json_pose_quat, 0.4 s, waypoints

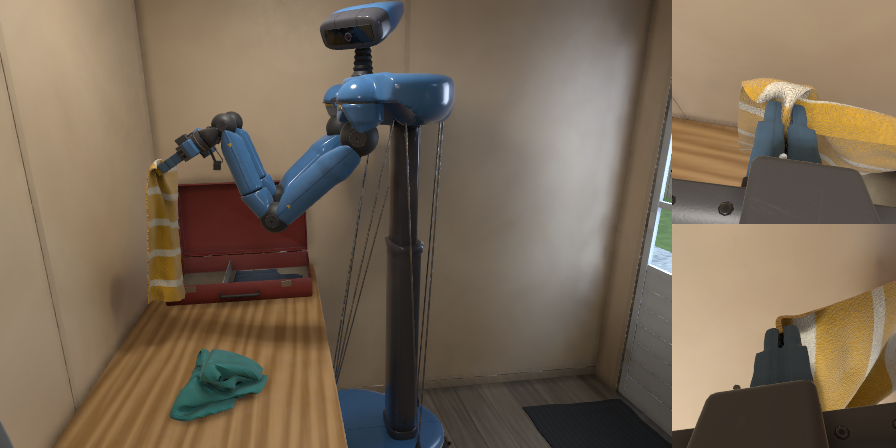R 668 -90 599, 85 0 -53, -53 0 -85, 2. L 668 114 597, 85 0 -53, 0 -100 0, 7. Base. Camera 298 1511 785, -11 -96 -27, -99 12 -2
{"right": {"position": [0.668, -0.090, 0.599], "rotation": [0.345, -0.618, 0.617, -0.343], "gripper": 0.002}, "left": {"position": [0.668, 0.114, 0.597], "rotation": [0.001, -0.875, 0.001, -0.484], "gripper": 0.007}, "base": [0.000, 0.000, 0.000]}

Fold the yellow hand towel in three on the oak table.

{"right": {"position": [0.723, -0.090, 0.600], "rotation": [0.303, -0.640, 0.638, -0.303], "gripper": 0.000}, "left": {"position": [0.724, 0.115, 0.599], "rotation": [0.001, -0.905, -0.001, -0.425], "gripper": 0.008}}
